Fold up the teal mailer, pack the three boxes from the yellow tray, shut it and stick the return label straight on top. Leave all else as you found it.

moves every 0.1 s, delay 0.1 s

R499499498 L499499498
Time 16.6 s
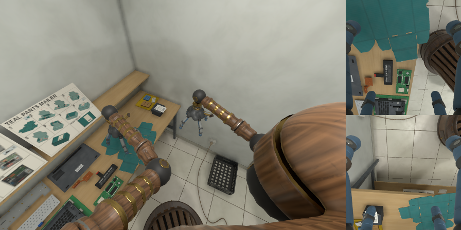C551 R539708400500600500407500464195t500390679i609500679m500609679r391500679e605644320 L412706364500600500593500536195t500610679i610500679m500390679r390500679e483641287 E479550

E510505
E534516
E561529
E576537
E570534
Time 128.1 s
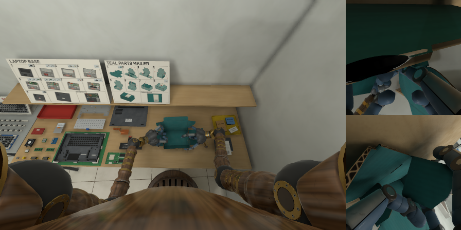C561 R526768344414550501450414495003t500533618i581501684m500555679r400500678e562674260 L480761351572552547432538563013t500498677i534499632m500466632r465500632e431674227 E500560

R500492499491500500500t500502503i487502501
R500492500491500500500i490501500r500500501
R500493500492500500500i494500499 Lt500506504
R500494500494500500500i497501499r503498502
R500496500496500500500r506497503 Lt500506503
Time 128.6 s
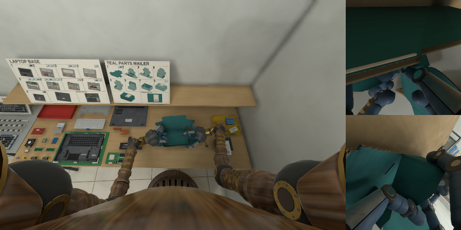C561 R526764344414550495449414506001t500535621i572499684m500555679r397501678e562674263 L480761350572552546432538563015t500500679i534499632m500466632r465500632e431674227 E500560

R500498499t500500501r510497503 Lt500504501
R500500499498500501500r512497503 Lt500504501
R500501498r509498502 Lt500507503
R500503499
R500504498
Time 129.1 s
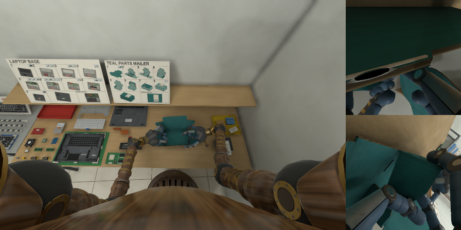C561 R526765344413550494450414508001t500535622i574499684m500555679r400499680e562674264 L481761350572552546432538563013t500498677i534499632m500466632r465500632e431674227 E500560

R500504499
hold
hold
hold
hold
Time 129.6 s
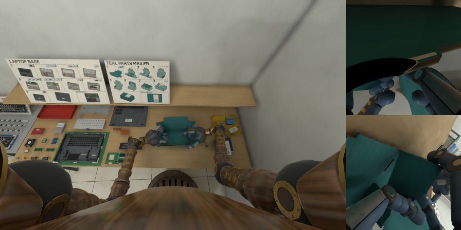C561 R526766344413550494450414508001t500535622i574499684m500555679r401498680e562673265 L481761350572552546432538563013t500498677i534499632m500466632r465500632e431674227 E500560

Lt500507504
Ri498501499r499502499
Ri499501499r497504498
Rr496505497 Lt500507504
Rt500500501i499501499r497504497 Lt500507504
Rr500501499
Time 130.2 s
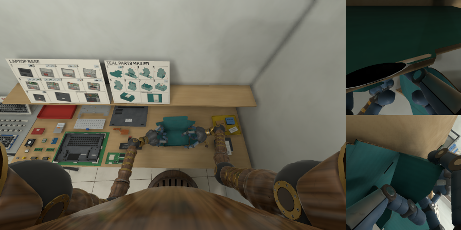C561 R526766343413550493450414508001t500535623i575499683m500555679r397503677e562673265 L481761350572552546432538563015t500500679i534499632m500466632r465500632e431674227 E500560

Rt500500499r504497501 Lt500507503
Rr507494503 Lt500505502
Ri499501499r505491503 Lt500506502
Rr504491503
Rr505493503
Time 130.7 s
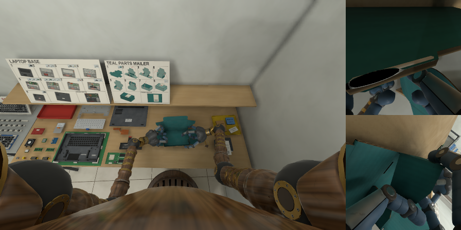C561 R526766344413549493450414508001t500535621i576499682m500555679r397496679e562673265 L481761350572552546432538563013t500499678i534499632m500466632r465500632e431674227 E500560

Rt500500501r508497503 Lt500507504
Lt500506504
Lt500507504
hold
Ri489501500r500508499 Lt500508503
